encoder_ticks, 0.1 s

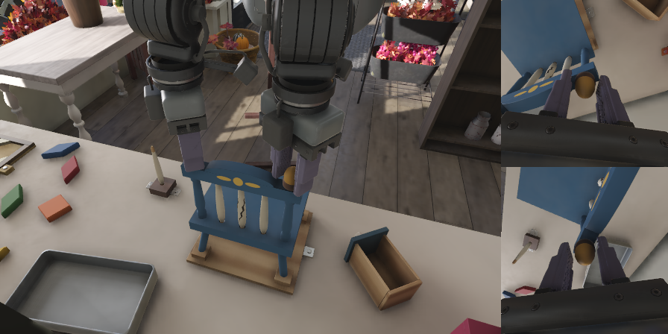R joints 127 11 -129 95 -56 33 -132, 508 -71 270, 0 0 -100, 82 57 0, 35. L joints 120 17 -119 95 -68 27 134, 506 86 270, 0 0 -100, 54 84 0, 35. Torso joints 476. Base. Camera 830 139 587, -69 -25 -68, -33 94 -1
3490,2169,585,3132,1412,2425,542,35,3416,2236,695,3127,1276,2358,3570,35,476,0,0,2048

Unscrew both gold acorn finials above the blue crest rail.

3456,2189,636,3122,1350,2398,827,35,3452,2218,644,3136,1331,2388,3279,35,476,0,0,2048
